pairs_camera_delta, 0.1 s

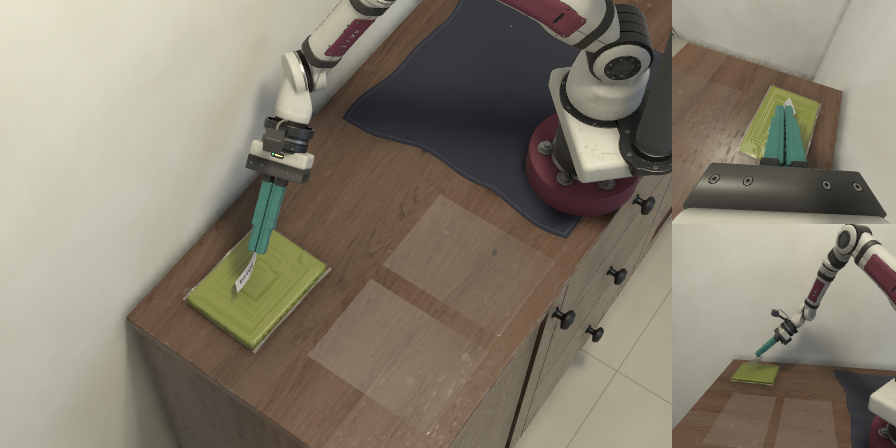R -106 27 1541, -26 95 17, -93 -29 21, 1. Camera 1415, -2 -53 -85

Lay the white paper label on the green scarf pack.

position x=+0 y=+1 z=+1 grip=-1
